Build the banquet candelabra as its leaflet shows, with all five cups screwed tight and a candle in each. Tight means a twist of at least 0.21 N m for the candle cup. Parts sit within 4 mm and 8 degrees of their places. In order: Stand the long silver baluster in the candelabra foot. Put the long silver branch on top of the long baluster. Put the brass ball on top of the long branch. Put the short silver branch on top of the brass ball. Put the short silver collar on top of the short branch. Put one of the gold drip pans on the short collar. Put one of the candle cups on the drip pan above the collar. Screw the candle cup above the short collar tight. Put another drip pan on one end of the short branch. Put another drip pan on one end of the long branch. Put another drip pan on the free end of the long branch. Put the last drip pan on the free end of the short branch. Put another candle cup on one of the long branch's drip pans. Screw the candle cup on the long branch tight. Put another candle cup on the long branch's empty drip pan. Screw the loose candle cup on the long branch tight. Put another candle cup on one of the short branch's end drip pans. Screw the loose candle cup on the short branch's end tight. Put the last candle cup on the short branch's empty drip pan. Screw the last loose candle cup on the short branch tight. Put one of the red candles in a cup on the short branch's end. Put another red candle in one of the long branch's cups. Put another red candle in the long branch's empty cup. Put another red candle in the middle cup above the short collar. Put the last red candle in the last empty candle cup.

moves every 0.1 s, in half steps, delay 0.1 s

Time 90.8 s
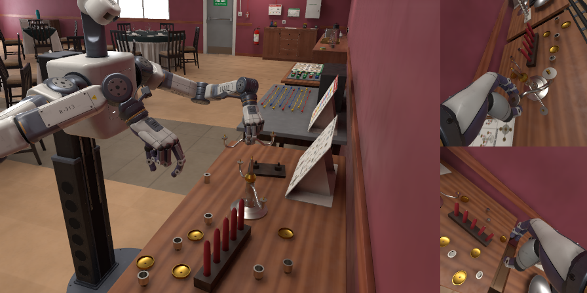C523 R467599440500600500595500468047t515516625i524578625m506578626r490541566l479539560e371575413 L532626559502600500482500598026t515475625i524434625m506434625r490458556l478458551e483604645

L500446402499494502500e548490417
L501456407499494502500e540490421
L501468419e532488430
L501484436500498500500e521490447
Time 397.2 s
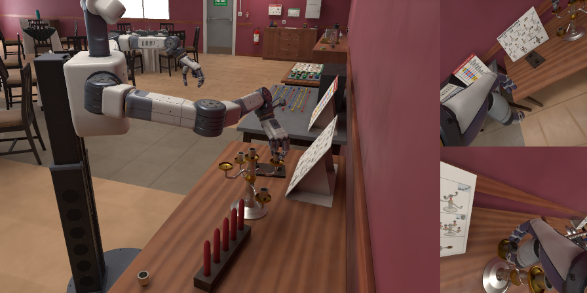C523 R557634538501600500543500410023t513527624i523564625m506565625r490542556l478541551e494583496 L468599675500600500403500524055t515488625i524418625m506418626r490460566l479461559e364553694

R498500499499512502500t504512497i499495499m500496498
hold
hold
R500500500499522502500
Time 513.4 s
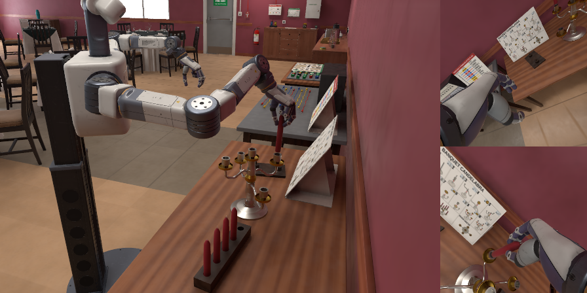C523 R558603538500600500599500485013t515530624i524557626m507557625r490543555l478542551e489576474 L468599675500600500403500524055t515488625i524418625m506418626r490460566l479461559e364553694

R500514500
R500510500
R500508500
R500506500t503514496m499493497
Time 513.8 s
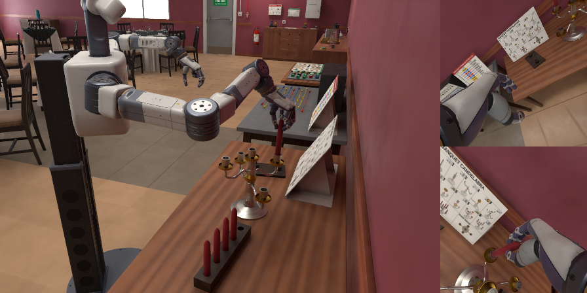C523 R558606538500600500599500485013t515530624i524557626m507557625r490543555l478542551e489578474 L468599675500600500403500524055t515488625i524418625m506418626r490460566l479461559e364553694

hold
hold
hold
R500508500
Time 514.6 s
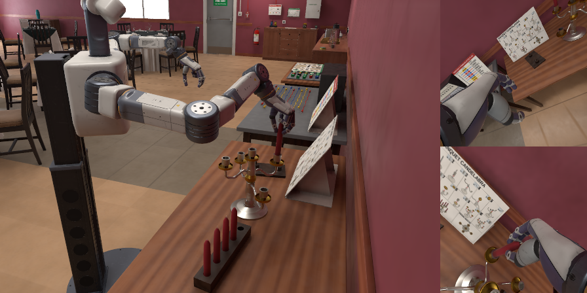C523 R558609538500600500599500485013t516529624i524557626m506556625r490543555l478542551e489579473 L468599675500600500403500524055t515488625i524418625m506418626r490460566l479461559e364553694

Rt500499500i500501500m500501500
Rt500497500i500503500m500503500
Rt500496500i500505500m500505500
Rt500488499i500515499m500516499r500498504l500499504
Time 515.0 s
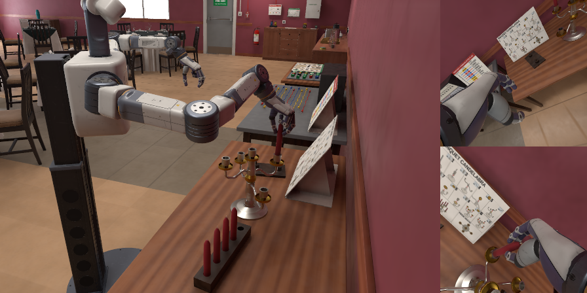C523 R558610538500600500599500485019t516526624i524560626m506559625r490543555l478542551e489579473 L468599675500600500403500524055t515488625i524418625m506418626r490460566l479461559e364553694

Rt500492500i499513500m500514500l500499503
Rt499497500m500509500r500498507l501498506
Rt499502500r500500504l500499503
Rr500500502l500500503
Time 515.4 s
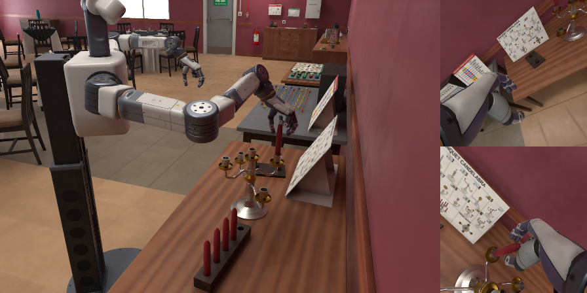C523 R558609538500600500599500485038t515520624i523573626m506572625r490541562l478540556e489579473 L468599675500600500403500524055t515488625i524418625m506418626r490460566l479461559e364553694

R500498500i500500499r500500502l500500502
R500486500
R500472500r500500502
R499454502r500500502l501500501
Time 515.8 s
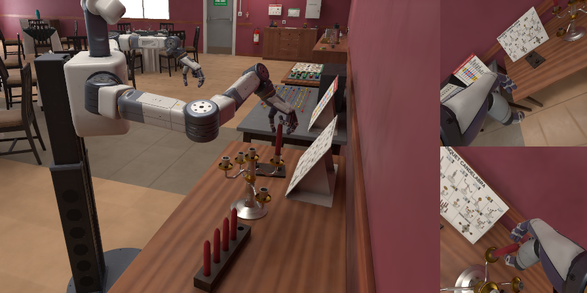C523 R558607538500600500599500485037t515521624i523573625m506572625r490541564l478540558e489577473 L468599675500600500403500524055t515488625i524418625m506418626r490460566l479461559e364553694

R498444499
R498448496
R494460491r500499501
R484478477
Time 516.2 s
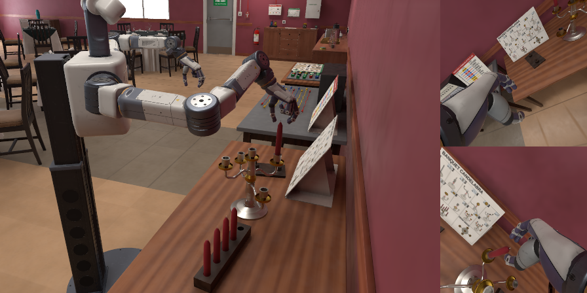C523 R558596537500600500599500485037t515521624i523573625m506572625r490541566l479540559e490573474 L468599675500600500403500524055t515488625i524418625m506418626r490460566l479461559e364553694

R473492458
R458510441
R449520428t500495500i500505500m500505500
R443532419e444516410
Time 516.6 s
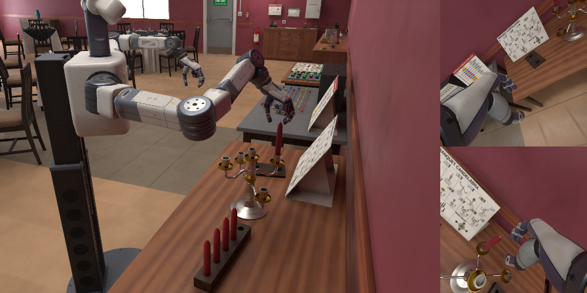C523 R550597526500600500599500485039t515520624i523574625m506573625r490540566l479540559e484575462 L468599675500600500403500524055t515488625i524418625m506418626r490460566l479461559e364553694

R440540417e435514409
R440548417e429510412
R442552418
R443554419
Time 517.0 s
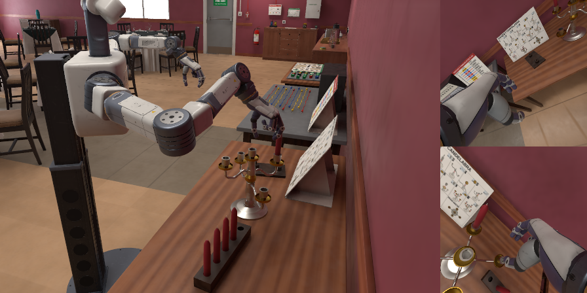C523 R537607509500600500599500485047t515516624i523578625m506577625r490540566l479540559e469578443 L468599675500600500403500524055t515488625i524418625m506418626r490460566l479461559e364553694

R444558422
R445562423
R447564424
R449570428
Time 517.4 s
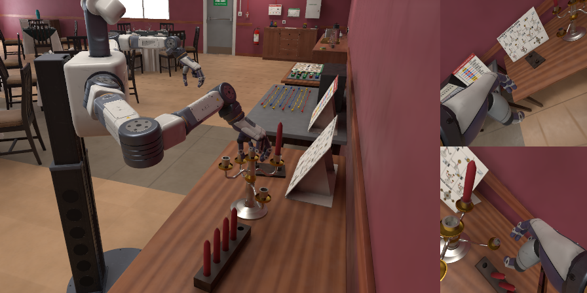C523 R526619492500600500599500485047t515516624i523578625m506577625r490540566l479540559e451577430 L468599675500600500403500524055t515488625i524418625m506418626r490460566l479461559e364553694

R452576432
R458580441
R464582450
R475578465
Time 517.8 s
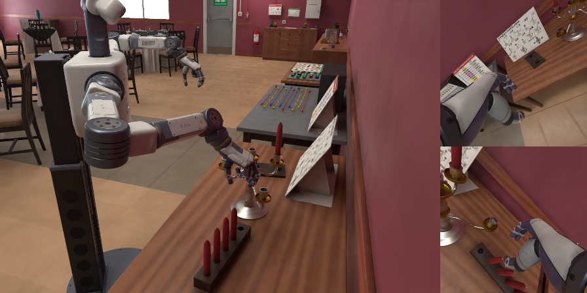C523 R517636480500600500599500485047t515516624i523578625m506577625r490540566l479540559e436574423 L468599675500600500403500524055t515488625i524418625m506418626r490460566l479461559e364553694

R486570478
R494554491
R498538499
R502518501
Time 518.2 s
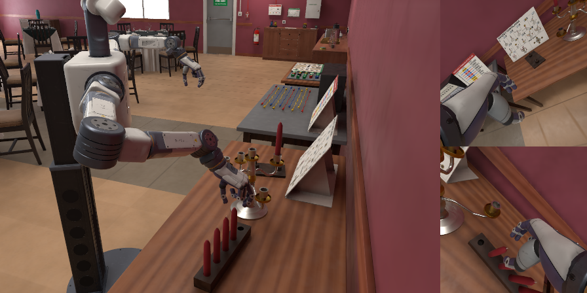C523 R515648477500600500599500485047t515516624i523578625m506577625r490540566l479540559e435575423 L468599675500600500403500524055t515488625i524418625m506418626r490460566l479461559e364553694

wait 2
R500500500
hold
R500508500
R499520502
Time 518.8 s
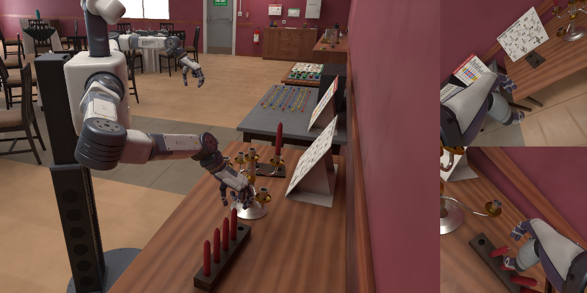C523 R515649477500600500599500485047t515516624i523578625m506577625r490540566l479540559e435575423 L468599675500600500403500524055t515488625i524418625m506418626r490460566l479461559e364553694

R499536502
R500548500
R500550500
R500540500
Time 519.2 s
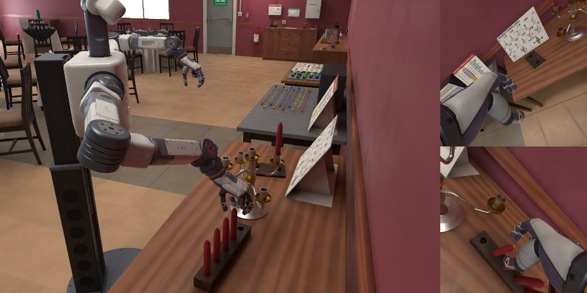C523 R515657477500600500599500485047t515516624i523578625m506577625r490540566l479540559e437578424 L468599675500600500403500524055t515488625i524418625m506418626r490460566l479461559e364553694

R500526500
hold
R500502500
hold
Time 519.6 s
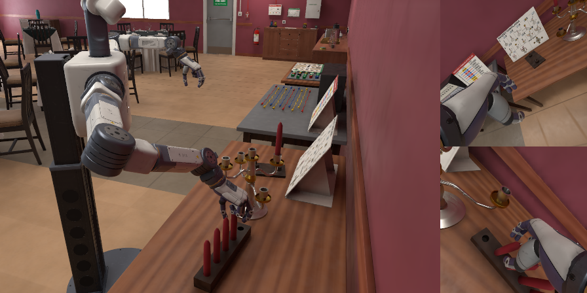C523 R515661477500600500599500485047t515516624i523578625m506577625r490540566l479540559e438579424 L468599675500600500403500524055t515488625i524418625m506418626r490460566l479461559e364553694

Rt500505500i500496500m500495500
hold
R500502500t500505500i500496500m500495500
Rt500504500i500496500m500495500
Rt500503500i500496500m500495500
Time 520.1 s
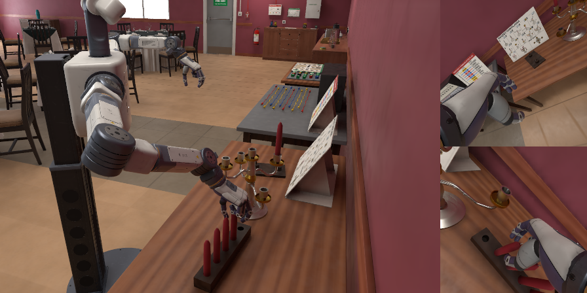C523 R515661477500600500599500485037t515521624i523574625m506572625r490540566l479540559e438579424 L468599675500600500403500524055t515488625i524418625m506418626r490460566l479461559e364553694

Rt500503500i500496500m500495500
Rt500503500i500496500m500495500
Rt500503500i500497500m500495500
Rt500504500i500496500m500495500
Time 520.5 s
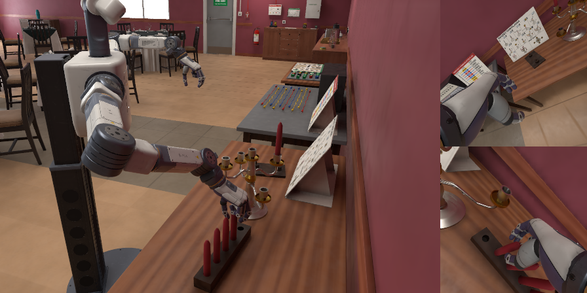C523 R515662477500600500599500485028t515524624i523569625m506566625r490540566l479540559e438579424 L468599675500600500403500524055t515488625i524418625m506418626r490460566l479461559e364553694

Rt500504500m500495500
Rt500504500i500496500m500495500
Rt500504500i500496500m500495500
Rt500504500m500495500
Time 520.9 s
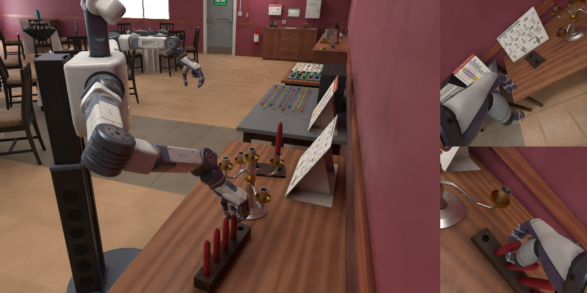C523 R515662477500600500599500485019t515529624i523564625m506560626r490540566l479540559e438579424 L468599675500600500403500524055t515488625i524418625m506418626r490460566l479461559e364553694

Rt500499500i500496500m500500499
Ri500496500m500501499
Ri500496500
Ri500496500
